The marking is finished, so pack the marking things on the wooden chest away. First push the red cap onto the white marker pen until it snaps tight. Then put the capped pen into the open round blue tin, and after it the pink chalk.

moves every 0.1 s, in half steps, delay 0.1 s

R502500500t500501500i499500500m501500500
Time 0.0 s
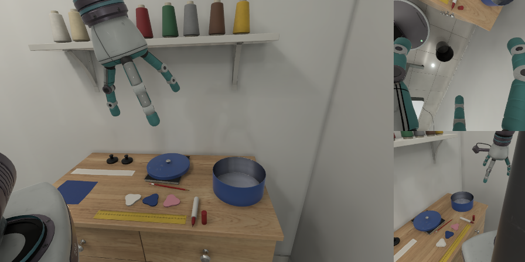C523 R479523323525595517595479478119t500431623i559534623m441534623e418467281

R505514506498488500500t500512500i490494500m510494500
R510538517492472499500
R513560527486448498500t500511500i491495500m509495500
R514570533481426496500t500507499i491495499m509495499
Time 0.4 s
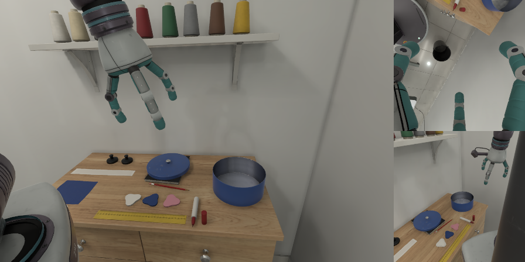C523 R480528325524596516597477492102t500442624i550529624m450529624e420467282

R514574535479414494500t500506500i491495500m509495500
R512574535479410494500t500505500i491495500m509495500
R512572535479408494500t500505500i490494500m510494500
R512572535481406494500t500506500i490494500m510494500
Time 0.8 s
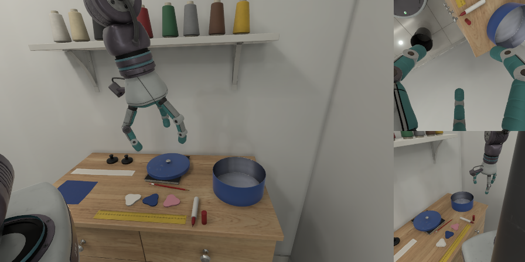C523 R483545333517598514578478559081t500450623i540523623m460523623e432467292

R510572535481406496500t500507500i490494500m510494500
R510572533483408496500t500508500i490494500m510494500
R512572533485408496500t500508500i495497500m505497500
R512574533486406498500t500508500i495497500m505497500
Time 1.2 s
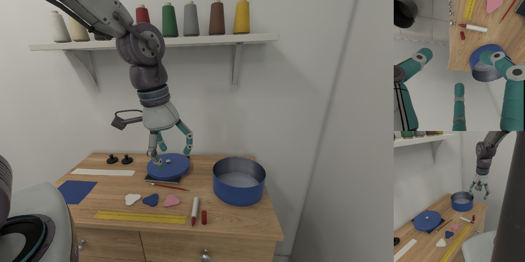C523 R485558339513599511532485594060t500458623i530517623m470517623e441469300

R512572535486406498500t500512500
R512572535488406497500t500505499i492495498m508495498
R512572533488406499500t500516496i478487491m522487491
R512574533488406499500t500505499i494496498m506496498
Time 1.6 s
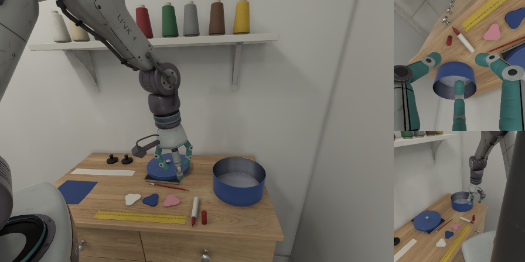C523 R487575348507600507459497591038t500469622i520512622m480512622e455478316

R512574533490406501500t500501501i505503502m495503502
R512574533492406501500i512507504m488507504
R512572533492408503500
R512574533492412505500
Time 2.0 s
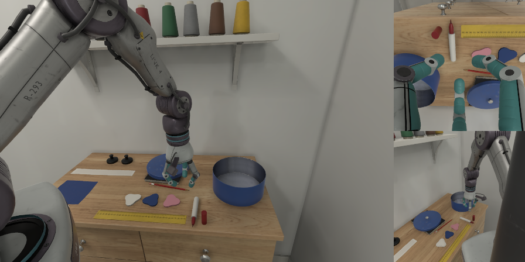C523 R489589354503600503416501553041t500471623i523513623m477513623e461486325

R509566529494428505500
R506554521498452502500
R503534510500474500500
hold
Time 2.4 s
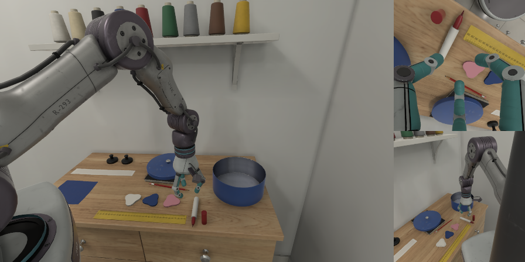C523 R491602360500600499401500512045t500471623i525515623m475515623e467498334

hold
hold
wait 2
R502498496
hold
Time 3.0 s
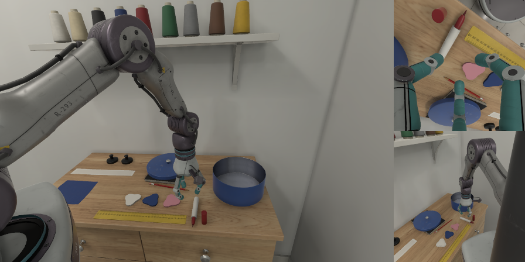C523 R491603360500600500400500509045t500471623i525515623m475515623e468500334

R500498496
hold
hold
R506518497
R510538497
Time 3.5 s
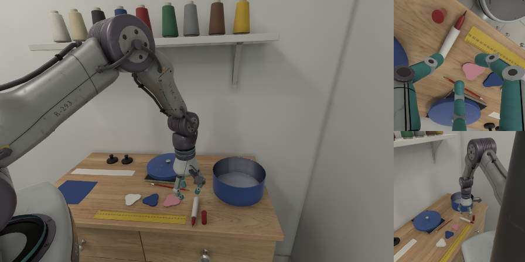C523 R491603360500600500400500510045t500471623i525515623m475515623e468500334

R514550496
R514552496
R512550497
R510544497
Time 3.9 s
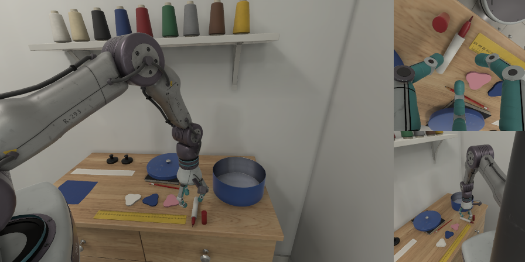C523 R494613359500600499400500510045t500471623i525515623m475515623e472509337

R506536497
R502528498
R500522498
R500520498
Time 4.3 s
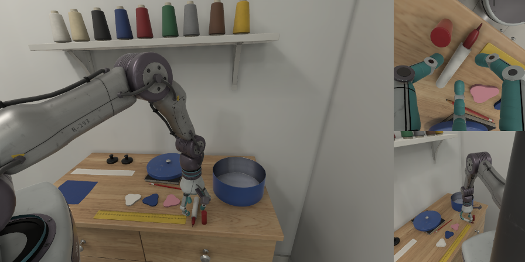C523 R495620359500600500400500510045t500471623i525515623m475515623e474514338

hold
R500504496
hold
Rt500505500i496498500m504498500
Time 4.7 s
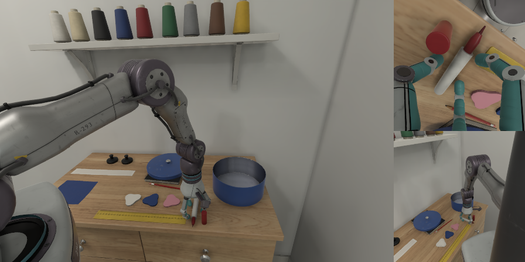C523 R495623359500600500400500510045t500471623i525515623m475515623e475516339

hold
Rt500506500i496498500m504498500
Rt500505500i496498500m504498500
Rt500505500i496498500m504498500
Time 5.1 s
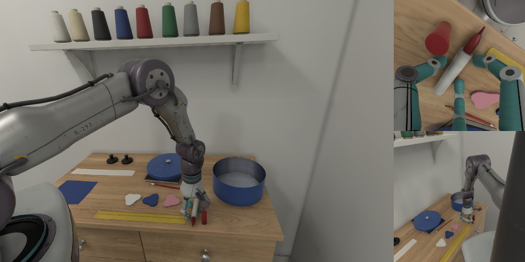C523 R495623359500600500400500510036t500476623i522513623m478513623e475516339

Rt500505500i496498500m504498500
Rt500505500i496498500m504498500
Rt500505500i496498500m504498500
Rt500505500i496498500m504498500
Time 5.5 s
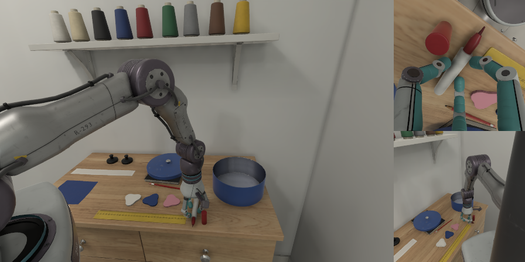C523 R495623359500600500400500510027t500481623i518510623m482510623e475516339

Rt500501500i496498500m504498500
Ri496497500m504497500
Ri495497500m505497500
Ri495497499m505497499
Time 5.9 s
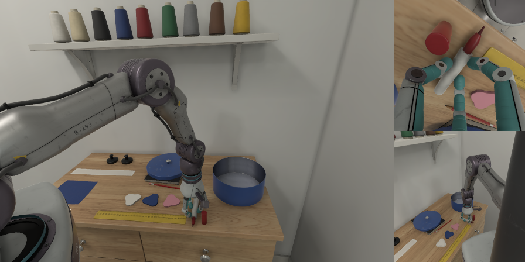C523 R495623359500600500400500510022t500482624i516509624m485509624e475516339

Ri494497499m506497499
Ri494497499m506497499
hold
Ri494497499m506497499
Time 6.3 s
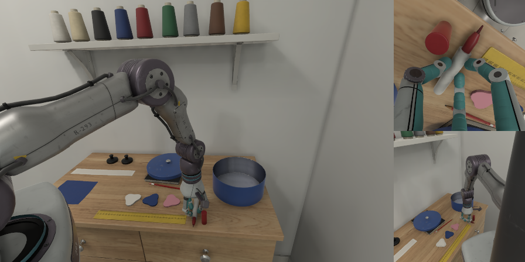C523 R495623359500600500400500510017t500481624i511506624m489506624e475516339

R500500498i494496499m506496499
Ri494496499m506496499
Ri493496499m507496499
hold
Rt500509496i491495494m509495494
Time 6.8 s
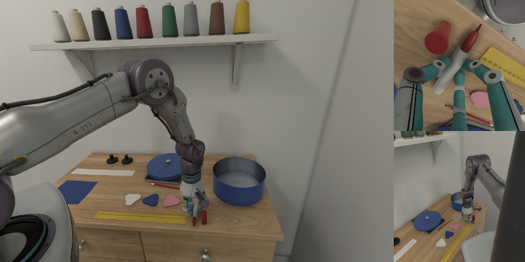C523 R495623359500600500400500510014t500480625i509505625m491505625e475516339

Rt500515494i485491489m515491489
Rt500519491i481489485m519489485
Rt500516493i488493491m512493491
Rt500512495i493496495m507496495
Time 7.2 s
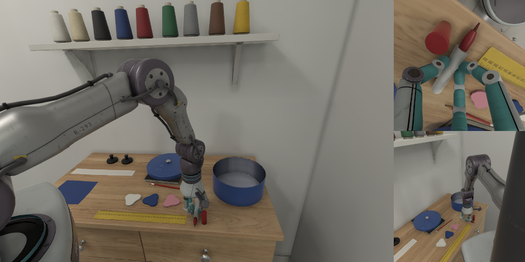C523 R495623359500600500400500510009t500479625i505503623m495503623e475516339

Rt500513495i492495495m508495495
Rt500514495i491495494m510494494
Rt500515494i490494493m511494493
Rt500508498i495497497m505497497
Rt500499500i500500501m500500499
Rt500498500i502501500m498501500
Rt500496499i504502500m496502500
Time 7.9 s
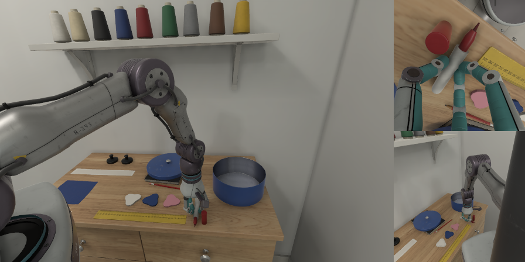C523 R495623359500600500400500510010t500477625i506503623m494503623e475516339

Rt500491499i514508500m486508500
Rt500489498i518510500m485509500
Rt500496499i514508500
Rt500504499i507504500
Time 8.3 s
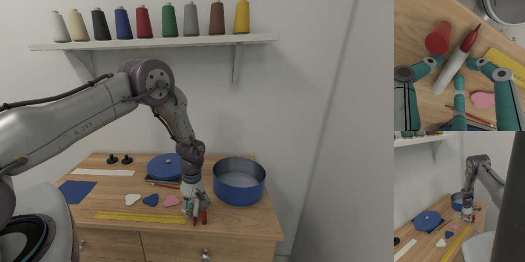C523 R495623359500600500400500510038t500467623i520511623m481511623e475516339

R501500494
R505504489500496500500t500505500
R505506487t500505500i497498500m503498500
R503504492t500505500
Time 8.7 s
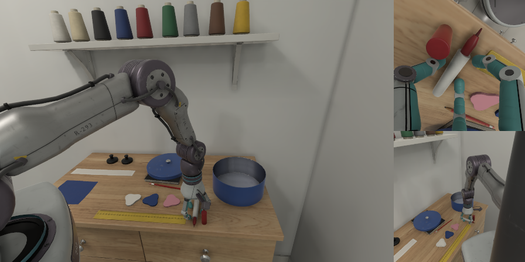C523 R495624358500600500400500508037t500474623i521512623m479512623e475517338

Rt500505500i496498500
Rt500505500i496498500m503498500
Rt500505500m503498500
Rt500505500i496498500
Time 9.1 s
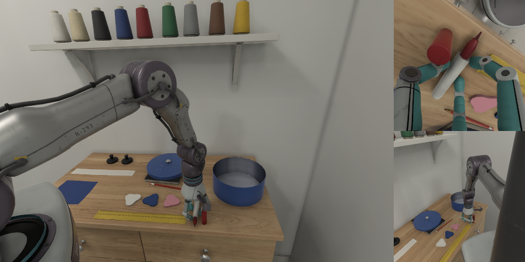C523 R496624358500600500400500508028t500480623i518510623m482510623e476517338

Rt500501500i496498500m503498500
Rt500499500m504498500
Ri499500500
Rm504498500
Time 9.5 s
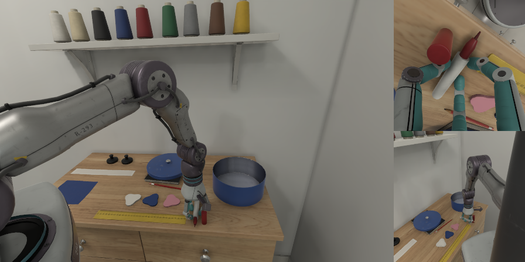C523 R495624358500600500400500508024t500479624i515509623m485509623e476517338

Rm504498500
Rm504497500
Rt500505498i496497498m504498498
Rt500510496i489494495m510494494
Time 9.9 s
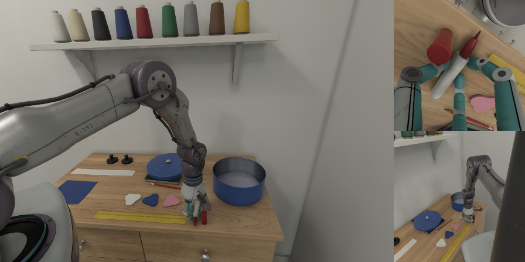C523 R495624358500600500400500508023t500479624i516509623m487508624e476517338

Rt500515494i483490491m515491490
Rt500515493m515491490
Rt500516493i489494494m512492493
Rt500516493i490494493m511494493
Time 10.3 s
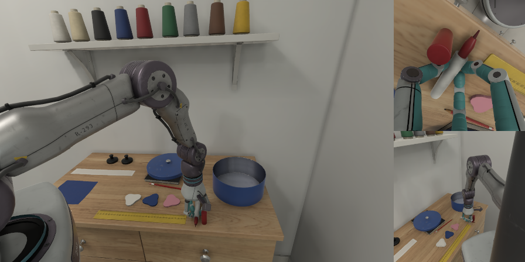C523 R496624358500600500400500508012t500479624i508504620m492504620e476517338

hold
hold
R502488504507520493500
R505476510515542488500
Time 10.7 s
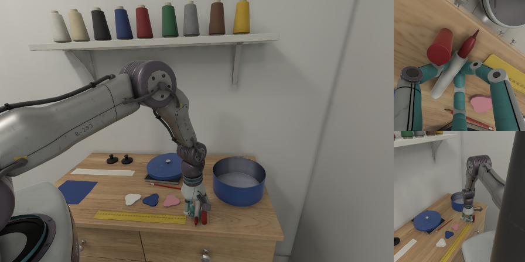C523 R496624358500600500400500509012t500479624i507504619m493504620e476517338

R505470513524562483500
R507472513531574485500
R507476513535580488500
R507480513537580492500
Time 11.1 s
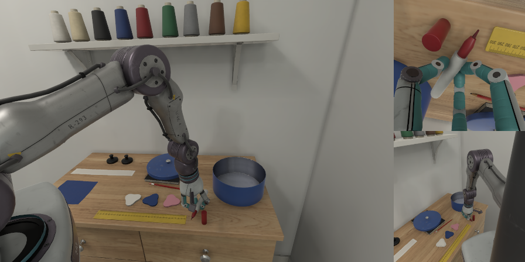C523 R497618361514598515415504552012t500479624i507504619m493504620e473510337

R507482513542578495500
R507484513544576499500
R507486511547574503500
R507486511551574506500
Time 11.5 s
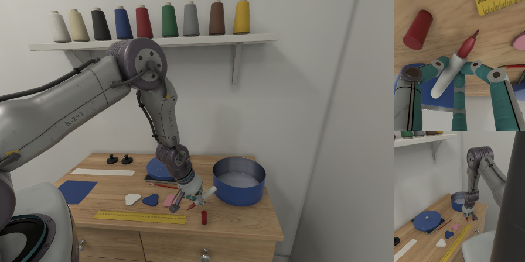C523 R500614365531589533461481590012t500479624i507504619m493504620e472508337

R507488509553572510500
R507490509556568512500
R507492509558564514500
R507492509562562517500
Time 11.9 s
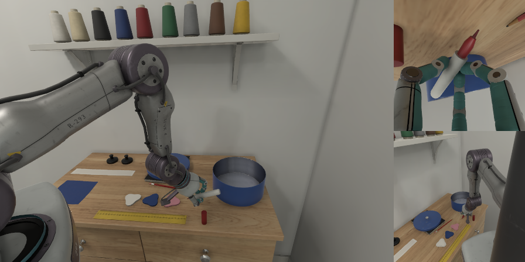C523 R501612368542578546502449586011t500479624i507504619m493504620e472510338

R507492509565560521500
R507494507567556523500
R507494507569552525500
R507494507569548527500
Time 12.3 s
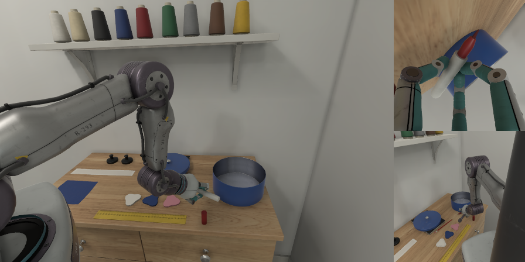C523 R503611370554561558541421546011t500479624i507504619m493504620e474517340

R507494509572544530500
R507496507574540532500
R507498507576536532500
R507498507576530534500
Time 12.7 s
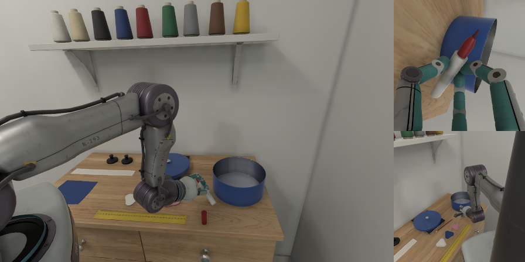C523 R504609372562541567564424489011t500479624i507504619m493504620e476528342

R507496507578526534500
R507498507578520536500
R507498507578516536500
R507500507574510534500
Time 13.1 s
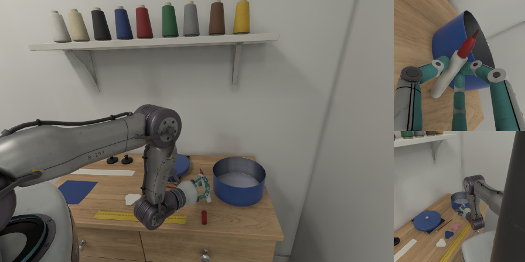C523 R506608375566518573573461444011t500479624i507504619m493504620e476541343

R507502505561506527500
R504502504544502519500
R502500500525500511500
hold
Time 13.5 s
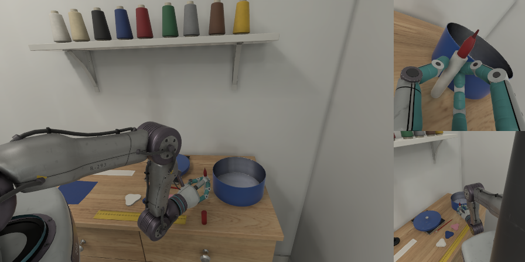C523 R507608376567500574574500433011t500479624i507504619m493504620e475552342

hold
hold
R502504496
R502510496500500502500
R502512498
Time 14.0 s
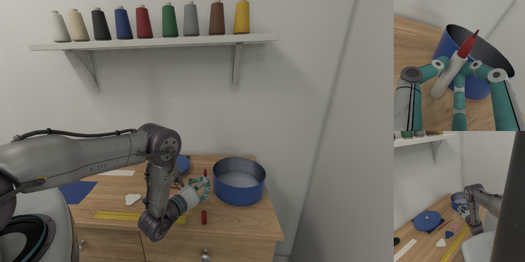C523 R507609376567500574574500433011t500479624i507504619m493504620e475553342

R502510498i492495495
R502506498t500511495i497498498m504498497
R500504496498500502500t500501498i508505502m492505502
Rt500495499i516509504m484509503
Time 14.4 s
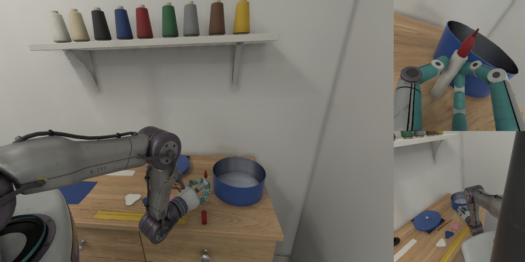C523 R507611376567500574574501433011t500479624i507504619m493504620e475554342

Rt500494500i518510504m482510504
R502500498t500493500i514508502m484509502
Rt500497500i506504501m493504501
Rm498501500
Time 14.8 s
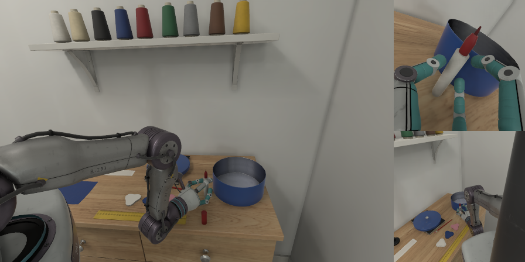C523 R507611376567501574574501433042t500472623i524514623m476514623e475554342

hold
hold
hold
hold
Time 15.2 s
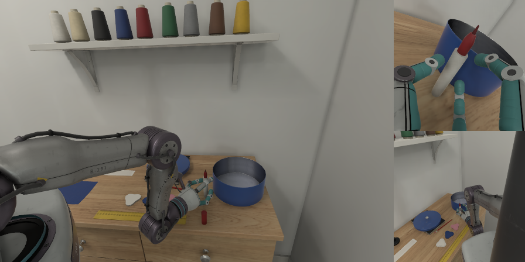C523 R507611376567501574574501433043t500472623i525514623m475514623e475554342

R488490485493500507500
R479482472483500514500i499500500
R476476468478500521500t500504499i494497498m505497498
R481476470474500523500t500502500i498499500m503499500
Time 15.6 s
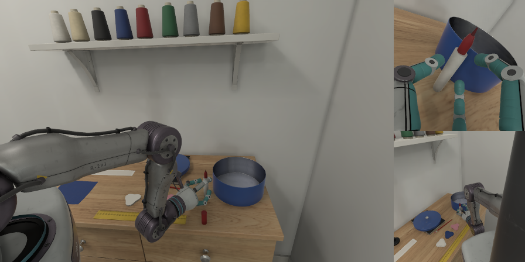C523 R504609373567512573574501433043t500472623i524514623m475514623e476546343

R487480475471502527500t500505499i494496498m506496498
R496486478469502528500t500499501i501500501m499501501
R500490480467502530500t500505499i494496498m505497499
R502492480467502530500t500499501i502501501m498501501
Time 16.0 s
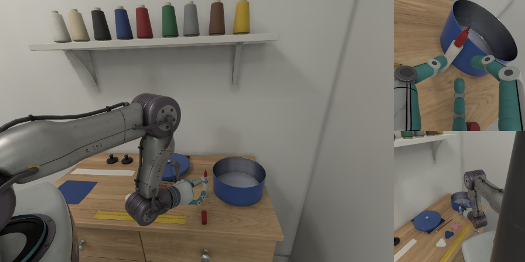C523 R502607369564535569573501432034t500476622i520512622m480512622e476532342

R502492478467504530500
R502494478469504530500
R503496475467504532500
R503498475467504532500
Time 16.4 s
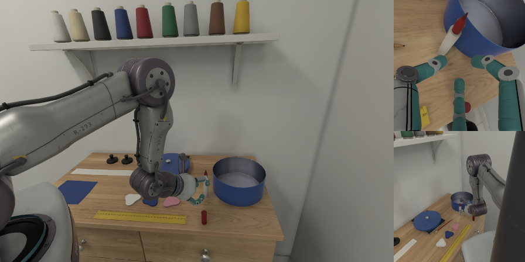C523 R502606365553565554571500430036t500475623i521512623m478512623e474510336

R505498473469504532500
R505498473469506532500
R505500473469506532500
R505500473469506534500
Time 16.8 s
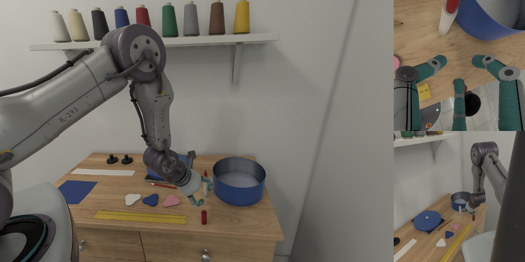C523 R502606360540583538569500427037t500475623i522512623m478513623e472502332

R507502471469506534500
R507502471469506534500
R507502471471506533500
R507502473471506533500
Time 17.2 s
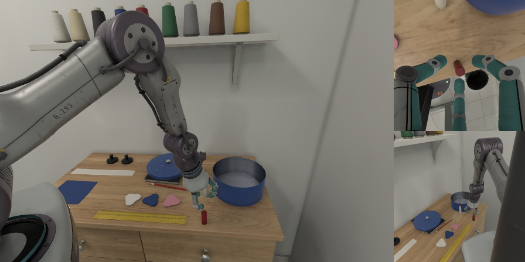C523 R503607355521596518566500425037t500475623i522513623m478513623e473500329

R506506477477506527500
R504506481484504520500
R501504488491502511500
hold
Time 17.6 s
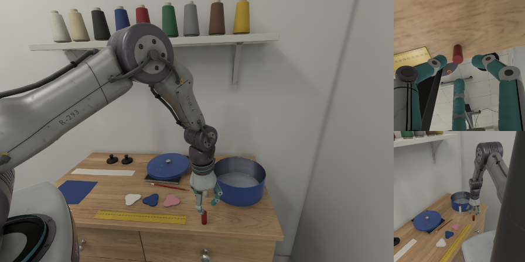C523 R504608350502600502563500422037t500475623i522513623m478513623e477504329

R500500496
hold
hold
hold
R498516500500498500500
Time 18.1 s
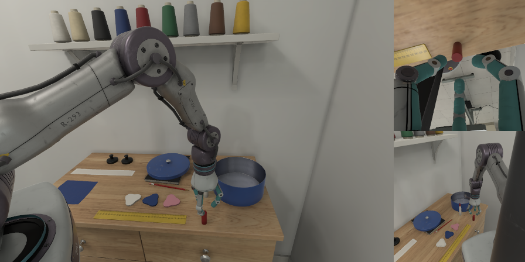C523 R504609350500600500563500422037t500475623i522513623m478513623e477505329

R496532502
R496538502
R498532500
R500528498
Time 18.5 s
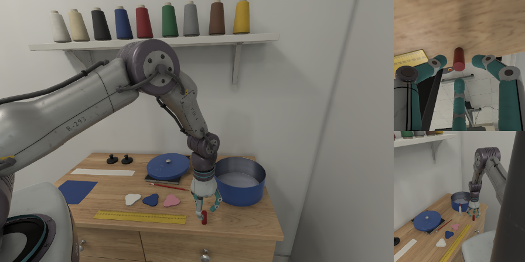C523 R504615351500600500563500423037t500475623i522513623m478513623e478509331

R500524498
R500516496
R500504498
hold
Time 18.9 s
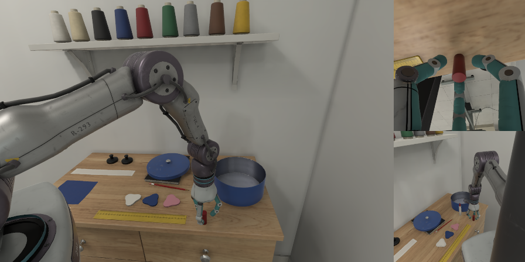C523 R504619351500600500563500423037t500475623i522513623m478513623e480513332

Rt500505500i496498500m504498500
hold
Rt500506500i496498500
Rt500505500i496498500m504498500
Rt500505500i496498500m504498500
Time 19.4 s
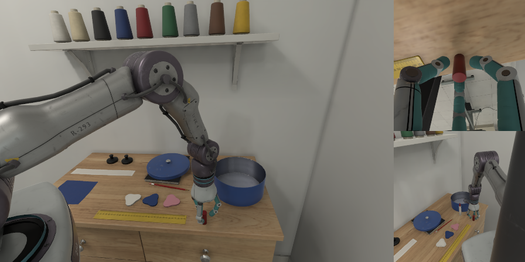C523 R504619351500600500563500423028t500480623i518511623m481511623e480513332

Rt500505500i496498500
Rt500505500i496498500m504498500
Rt500505500i496498500m504498500
Rt500505500i496498500m504498500
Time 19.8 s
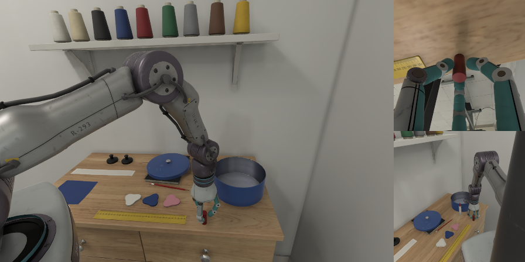C523 R504619351500600500563500423019t500486623i515508623m485509623e480513332

Ri496497500m504498500
Rt500500499i495497500m499500500
Rt500507496i493496496m508496496
Rt500513493i486492491m515491491
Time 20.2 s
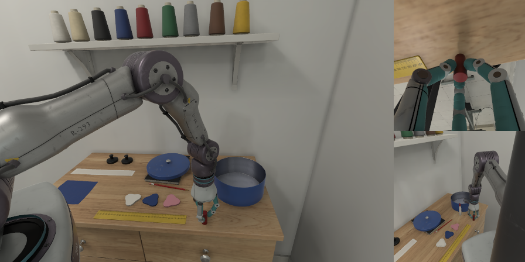C523 R504619351500600500563500423014t500488624i512507624m486508624e480513332

hold
hold
Rm515491491
hold
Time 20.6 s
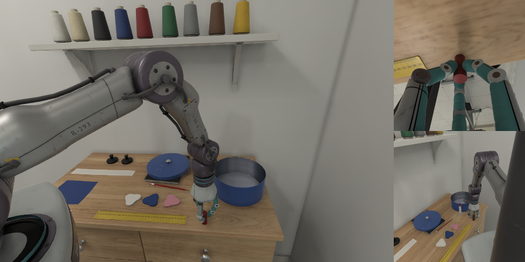C523 R504619351500600500563500423012t500490623i510506623m486508623e480513332

Rm515491491
hold
R500496498t500513493i485492490m518489489
R501474510500496500500t500519488i477488482m525485481
R503450524500494502500t500520487i476487481m526484480
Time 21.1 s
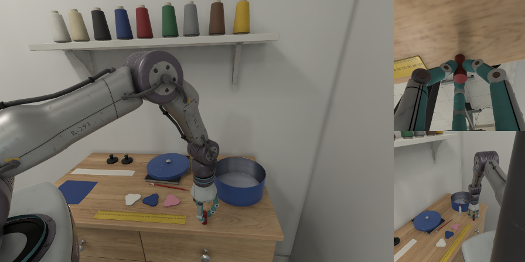C523 R504618351500600500563500423011t500490623i510506623m487508623e479512332

R505428542500492502500
R504416554498490502500i477487482m527484480
R504408558500488500500
R505408560500488500500t500522485i474486478m529482475
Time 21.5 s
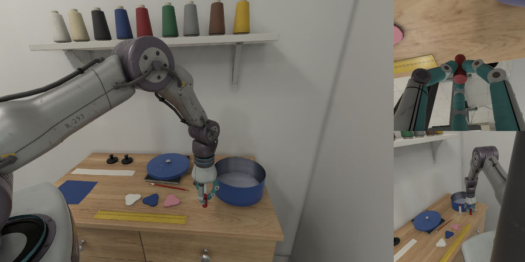C523 R504603361499600499568500427010t500490622i510506622m487508623e474505333

R505414562500488500500t500525483i471484474m532481471
R505428564500490500500t499527480i469483470m534480467
R506454558502492500500i469483470m534480467
R505480546502492500500i469483470m534480467
